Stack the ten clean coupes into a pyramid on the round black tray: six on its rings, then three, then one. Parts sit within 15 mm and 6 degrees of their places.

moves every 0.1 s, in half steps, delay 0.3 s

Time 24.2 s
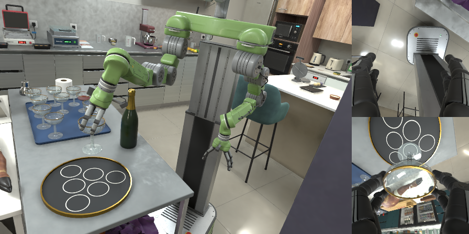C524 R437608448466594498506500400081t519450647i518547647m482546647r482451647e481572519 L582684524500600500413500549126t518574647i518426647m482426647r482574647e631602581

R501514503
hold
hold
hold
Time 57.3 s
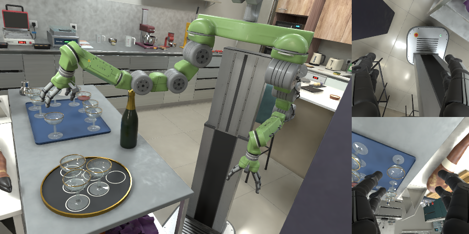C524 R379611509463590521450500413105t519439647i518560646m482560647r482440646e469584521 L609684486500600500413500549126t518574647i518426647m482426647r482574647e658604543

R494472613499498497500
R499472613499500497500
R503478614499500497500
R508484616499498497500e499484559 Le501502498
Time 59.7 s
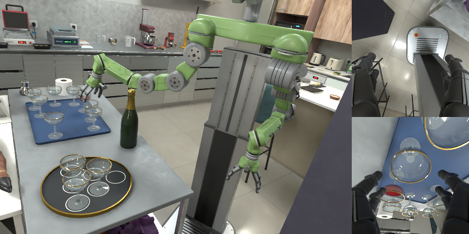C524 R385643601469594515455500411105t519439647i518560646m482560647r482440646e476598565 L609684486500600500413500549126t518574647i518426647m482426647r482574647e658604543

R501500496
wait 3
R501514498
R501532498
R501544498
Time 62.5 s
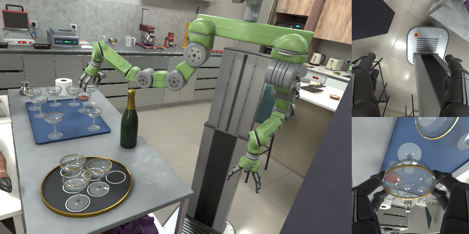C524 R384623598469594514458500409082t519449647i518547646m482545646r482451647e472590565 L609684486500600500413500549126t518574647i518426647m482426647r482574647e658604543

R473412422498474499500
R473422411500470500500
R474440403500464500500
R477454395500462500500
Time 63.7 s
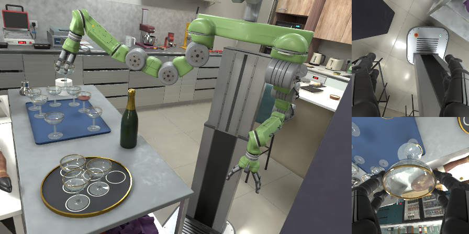C524 R371587546467594493521500402082t519449647i518547646m482545646r482451647e460564547 L609684486500600500413500549126t518574647i518426647m482426647r482574647e658604543

R535506411500460500500
R541506413498460499500
R546508415498460499500e521504472 Le503502499
R552506417500460500500
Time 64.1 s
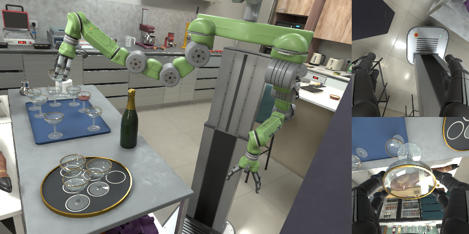C524 R374590526470594484548500412082t519449647i518547646m482545646r482451647e462566540 L609684486500600500413500549126t518574647i518426647m482426647r482574647e658604543

R561508420500458500500
R567506422498460499500
R573508425498460499500
R578510427500460500500
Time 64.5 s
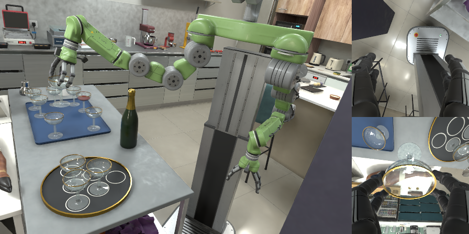C524 R383592508476594476571500429082t519449647i518547646m482545646r482451647e466568534 L609684486500600500413500549126t518574647i518426647m482426647r482574647e658604543

R584514429501460498500
R589518433501460498500
R594526437501460498500
R596534442500462500500
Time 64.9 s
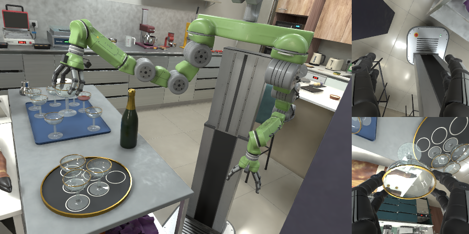C524 R397594492483594470588501453082t519449647i518547646m482545646r482451647e473572529 L609684486500600500413500549126t518574647i518426647m482426647r482574647e658604543

R594546447498466499500
R588558454499470497500
R568568467501478498500
R544570480500484500500
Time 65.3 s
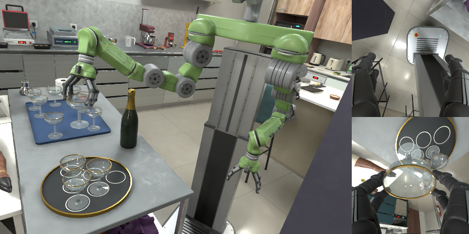C524 R416600478492594467598501478082t519449647i518547646m482545646r482451647e483577525 L609684486500600500413500549126t518574647i518426647m482426647r482574647e658604542

R522558491e519532505
R510538497e511516504
hold
R504504501
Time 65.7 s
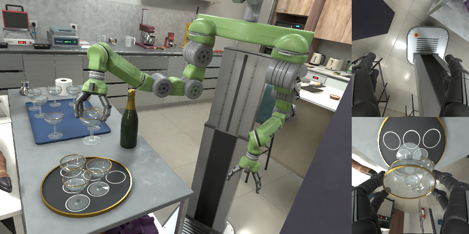C524 R430613471498594466600501495082t519449647i518547646m482545646r482451647e493587524 L609684486500600500413500549126t518574647i518426647m482426647r482574647e658604543

R502496501500500500500
hold
R502496501
hold
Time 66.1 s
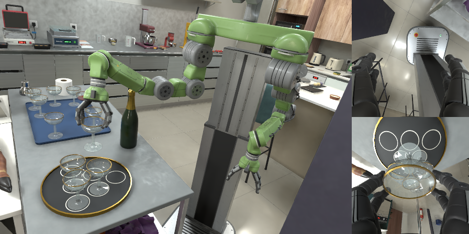C524 R431618470499594466600500496082t519449647i518547646m482545646r482451647e494589525 L609684486500600500413500549126t518574647i518426647m482426647r482574647e658604543

hold
R503498503
R502498505
hold
hold
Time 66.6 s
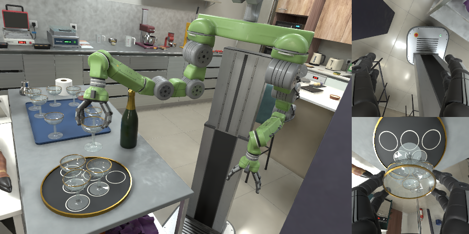C524 R431618470499594466600500496082t519449647i518547646m482545646r482451647e494589525 L609684486500600500413500549126t518574647i518426647m482426647r482574647e658604543

hold
R503518499
R503544497
R505576498
R503594499
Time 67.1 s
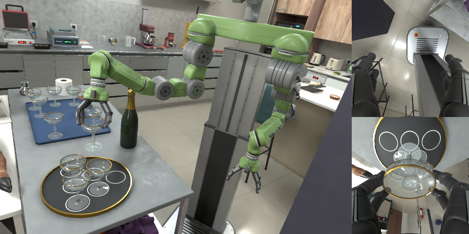C524 R431619471499594466600500496082t519449647i518547646m482545646r482451647e494589525 L609684486500600500413500549126t518574647i518426647m482426647r482574647e658604543

R504604501
R501600503
R501584503
R502564501
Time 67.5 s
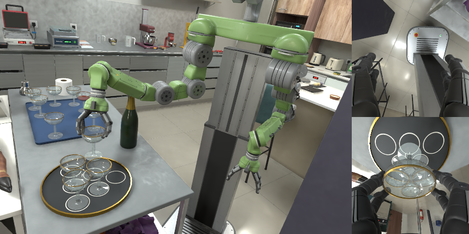C524 R431633470499594466600500497082t519449647i518547646m482545646r482451647e496597526 L609684486500600500413500549126t518574647i518426647m482426647r482574647e658604543

R502540501
R504524501t499508500i500484499m500485499r500519499
R502510501t500503500i500495500m500495500r500506500
R502504501t500499500i500501500m500501500r500499500
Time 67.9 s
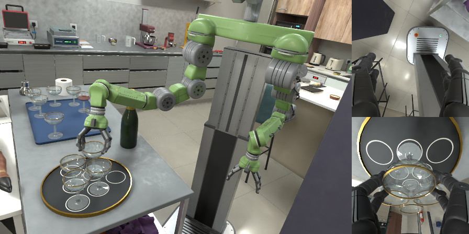C524 R431650470499594466600500497082t519449647i518547646m482545646r482451647e498604527 L609684486500600500413500549126t518574647i518426647m482426647r482574647e658604543

Rt500499500i500501500m500501500r500499500
Rt500498500i500502500m500502500r500498500
Rt500498500i500502500m500502500r500498500
R502498501t500495500i500507500m500507500r500495500
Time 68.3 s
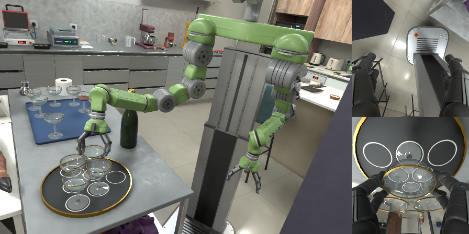C524 R431654470499594466600500496084t519448647i518548646m482546646r482450647e499606527 L609684486500600500413500549126t518574647i518426647m482426647r482574647e658604543

R502488501t500492500i500511500m500513500r500490500
R502472501t500494500m500511500r500493500
R502446501t500498500
R502422501
R499400502
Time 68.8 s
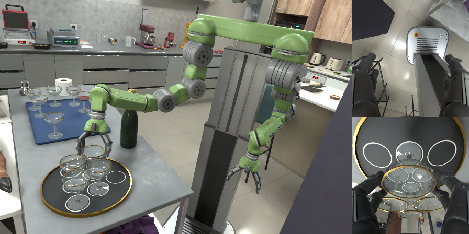C524 R431654470499594466600500496097t519442647i518555647m482554647r482444647e499605527 L609684486500600500413500549126t518574647i518426647m482426647r482574647e658604543

R497386503
R492382504e476436491 Le500502500
R485380505500502500500
R477382511
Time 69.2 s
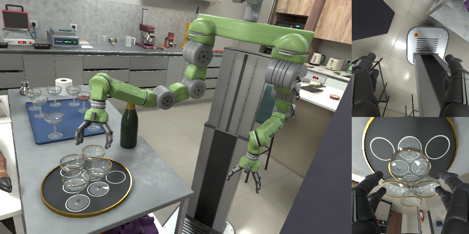C524 R431639470498594466600500496104t519440647i518560646m482560647r482440647e497600526 L609684486500600500413500549126t518574647i518426647m482426647r482574647e658604543

R469384514501504498500
R454396521501506498500
R438412528500508500500
R423442540500510500500
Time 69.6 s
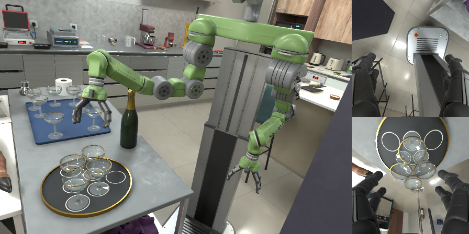C524 R428615471498594466600501495104t519440647i518560646m482560647r482440647e492587525 L609684486500600500413500549126t518574647i518426647m482426647r482574647e658604543

R414468549500512500500
R408484560499514502500
R406490570499516502500
R409494577499518502500
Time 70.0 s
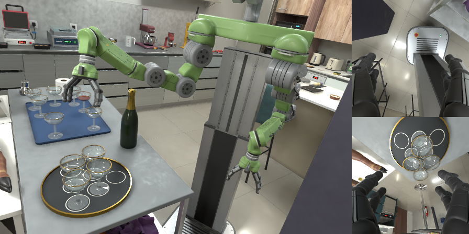C524 R415597477497594466599499490104t519440647i518560646m482560647r482440647e481573524 L609684486500600500413500549126t518574647i518426647m482426647r482574647e658604543

R417492585501520503500
R428492591501520503500
R440492599501520503500
R453492609499522502500
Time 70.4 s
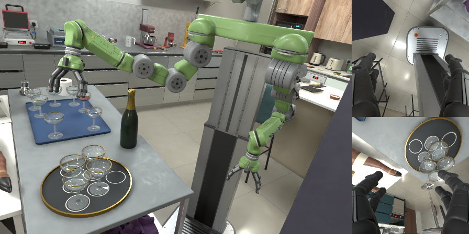C524 R396595490494594466598499480104t519440647i518560646m482560647r482440647e468567529 L609684486500600500413500549126t518574647i518426647m482426647r482574647e658604543

R467490613499522502500e489486553 Le501502498
R484490618501522503500e501490556
R499490619501520503500
R516490617502518501500
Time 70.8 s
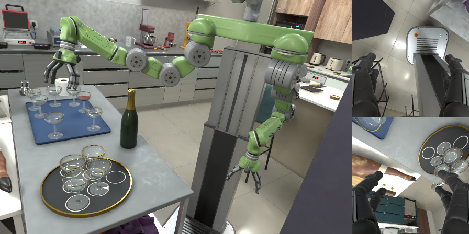C524 R383594510489594468594499466104t519440647i518560646m482560647r482440647e461562538 L609684486500600500413500549126t518574647i518426647m482426647r482574647e658604543

R528492615500518500500
R537494612500518500500
R544502610500516500500
R548522601501514498500
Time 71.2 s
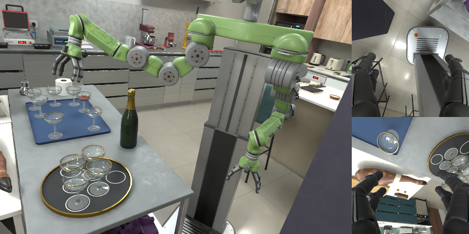C524 R381592534484594470588500453104t519440647i518560646m482560647r482440647e463561549 L609684486500600500413500549126t518574647i518426647m482426647r482574647e658604543

R550546591501512498500
R545572574501510498500
R540592560502508501500
R533606544503506499500
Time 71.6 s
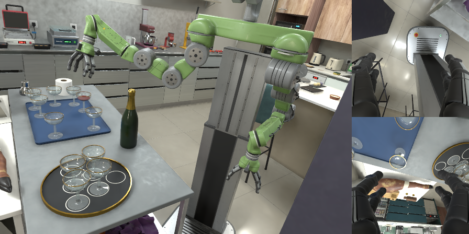C524 R389593557480594471582500443104t519440647i518560646m482560647r482440647e470565559 L609684486500600500413500549126t518574647i518426647m482426647r482574647e658604543

R525610531501504498500
R518614521500504500500e526560503
R512614515
R508602507
